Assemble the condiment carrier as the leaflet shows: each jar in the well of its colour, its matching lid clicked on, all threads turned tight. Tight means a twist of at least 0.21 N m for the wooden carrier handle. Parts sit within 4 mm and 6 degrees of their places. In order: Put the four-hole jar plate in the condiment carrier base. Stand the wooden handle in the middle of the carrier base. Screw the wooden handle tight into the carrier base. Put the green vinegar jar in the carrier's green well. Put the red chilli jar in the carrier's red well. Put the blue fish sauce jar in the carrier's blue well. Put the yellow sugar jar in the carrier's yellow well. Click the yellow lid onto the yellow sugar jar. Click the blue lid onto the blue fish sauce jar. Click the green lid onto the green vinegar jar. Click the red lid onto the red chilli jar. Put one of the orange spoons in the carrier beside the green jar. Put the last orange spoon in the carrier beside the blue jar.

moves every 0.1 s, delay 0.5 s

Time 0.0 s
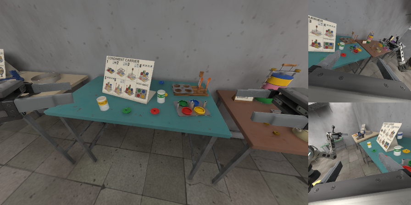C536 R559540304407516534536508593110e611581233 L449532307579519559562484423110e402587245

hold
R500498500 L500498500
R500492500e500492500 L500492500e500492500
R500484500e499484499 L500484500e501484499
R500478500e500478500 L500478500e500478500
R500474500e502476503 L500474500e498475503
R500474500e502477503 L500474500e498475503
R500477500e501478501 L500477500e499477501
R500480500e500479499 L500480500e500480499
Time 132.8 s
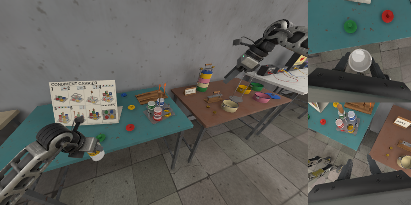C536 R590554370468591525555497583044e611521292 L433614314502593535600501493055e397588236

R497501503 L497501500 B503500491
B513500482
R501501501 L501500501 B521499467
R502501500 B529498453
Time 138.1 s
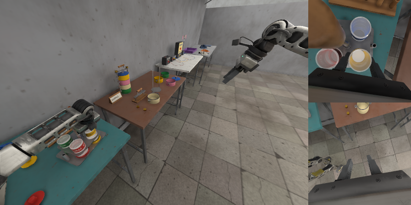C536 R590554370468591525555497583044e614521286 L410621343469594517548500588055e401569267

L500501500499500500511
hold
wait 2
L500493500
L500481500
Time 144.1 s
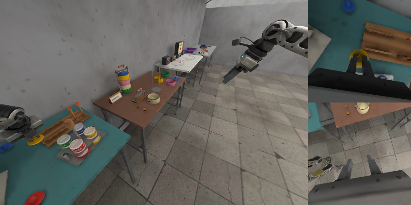C536 R590554370468591525555497583044e614521286 L352612330464592517543500590016e382558249

L545490524500505499500
L548494518499505499500
L550498513499504499500
L550505504499504498500
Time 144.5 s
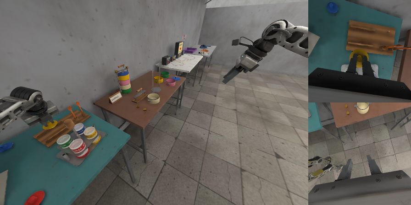C536 R590554370468591525555497583044e614521286 L366601344465591521550500587016e389555261

L547512493499504498500
L538518481499504498500
L529520473499504498500
L518518474
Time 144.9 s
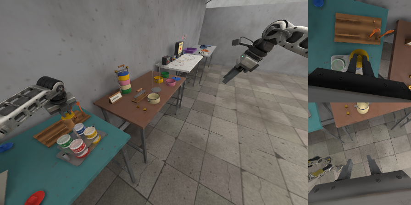C536 R590554370468591525555497583044e614521286 L385597355467592522556500583016e397554271

L509513480499501499500
L503507489499501499500
L501502496
hold
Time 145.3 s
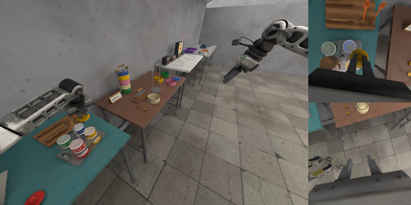C536 R590554370468591525555497583044e614521286 L405601352470593523561499580016e399559271

hold
hold
L500505500500500501500
L501510500
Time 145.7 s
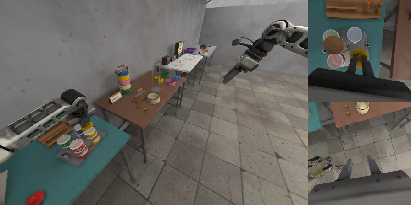C536 R590554370468591525555497583044e614521286 L410607344472593523563499578016e396563265

L501513500499500501500
L500513500
L499513500
L499512500
L499511501
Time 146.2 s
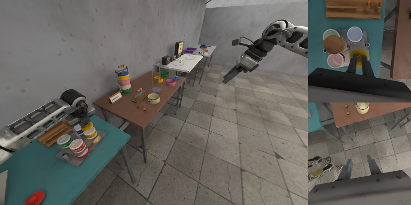C536 R590554370468591525555497583044e614521286 L410607344472593523563500578016e396563265

L499511501
L498515501500500500500
L498518501
L498518500
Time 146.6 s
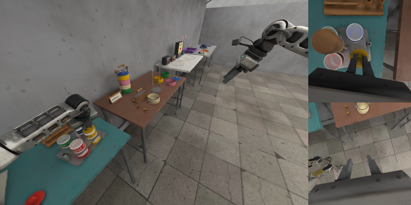C536 R590554370468591525555497583044e614521286 L410613344471593522563501578016e397565265

L498517500
L499510499
L500503499
L501497499
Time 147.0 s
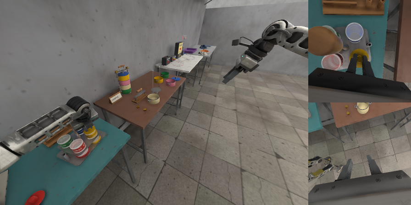C536 R590554370468591525555496583044e613521287 L409615345471593523563500578016e397566266

L501493499
L500492499
hold
hold
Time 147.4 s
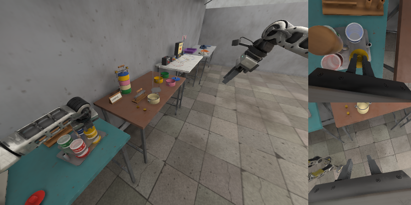C536 R590555370468591525555496583044e614521287 L409615345471593524563500578016e397566266

hold
hold
R500497504500501500500 L501503500
R500493508500502500500 L501506500
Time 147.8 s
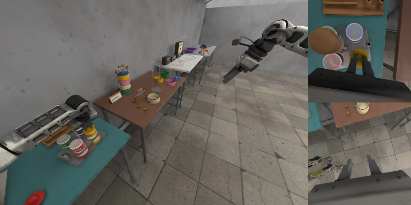C536 R590554370468591525555497583044e614521286 L410613344471593522563501578016e397565265

R500492509500502500500 L501505500
R500493508 L500502500500500500520
R500496504
R500499501
hold
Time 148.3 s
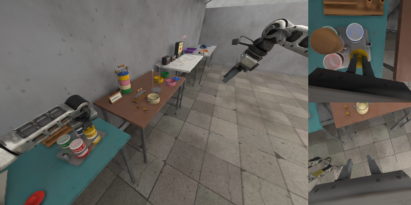C536 R590553371468591526556497583044e613520287 L410613344471593523563501578016e397565265

hold
hold
L500498500
L500489500500501500500
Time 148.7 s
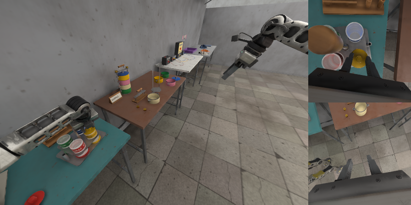C536 R590551374468591526557497582044e611519290 L410614344471593523563501578036e397566265

L501479498500503500500
L505474490500508500500
L510474480500513501500
L511483470500515500500
L509494463500516500508
L500503463500517500500
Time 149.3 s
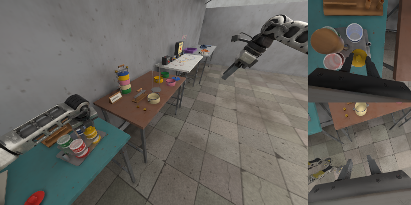C536 R590551374468591526557497582044e611519290 L410611343471593523564501577036e397565265

L490508465500517499500
L481508471499515499500
L477506477499514499500
L480503485499511499500
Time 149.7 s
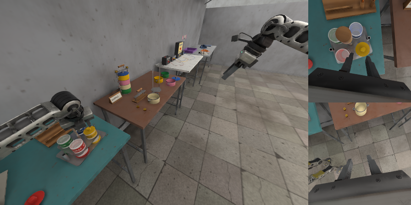C536 R590551374468591526557497582044e611519290 L414602334476593528577501564036e390562259

L485502491499508500500
L492501496
L497500499500501500500
hold
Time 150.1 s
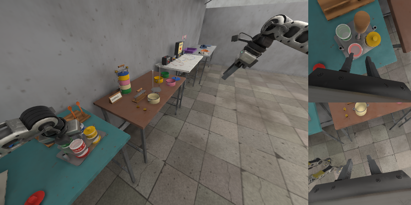C536 R590551374468591526557497582044e611519290 L409605320484593533590500544044e380560243

hold
hold
B500500503
B501500509
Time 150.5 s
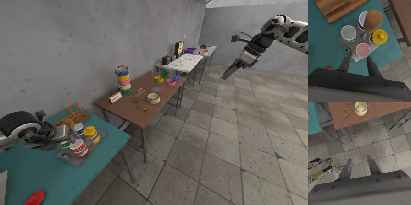C536 R590551374468591526557497582044e611519290 L403605316487593534594500534044e377556234

B502500515
B503500521
L499500500 B504500526
R499500501 B506500532
B507500538
L500501500 B507500544
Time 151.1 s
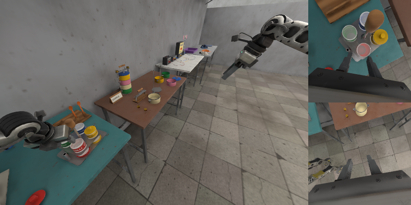C536 R590551374468591526557497582044e611519290 L403605316487593534594500534044e376556234

L500501499 B508501549
B509501553
R499500500 B509501558
B510500563
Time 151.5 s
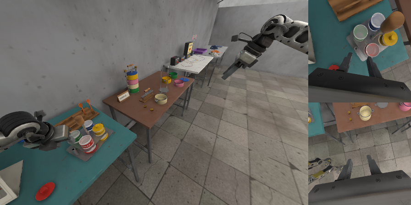C536 R590551374468591526557497582044e610519290 L403605316487593534594500535044e376556234

B511500567
L499500500 B511501570
R499500501 B512501573
L499500499 B512501577
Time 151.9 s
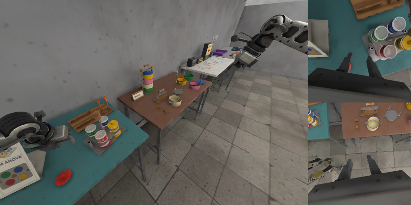C536 R590551374468591526557497582044e610519290 L403605316487593534594500535044e376556234

B513501580
B513501582
B513501583
B513501584
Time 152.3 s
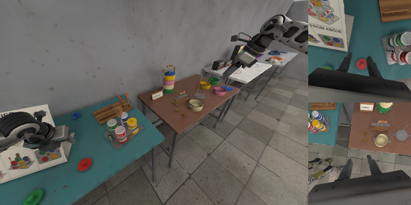C536 R589551374468591526557497582044e610519290 L403605316487593534594500534044e376556233

B514501585
B514501586
B514501586
B514501586
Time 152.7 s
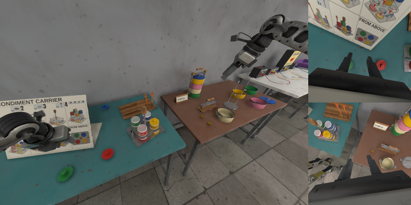C536 R589551374468591526557497582044e610519290 L403605316487593534594500534044e376555233

B514501585
B514501584
B513501582
B513501580
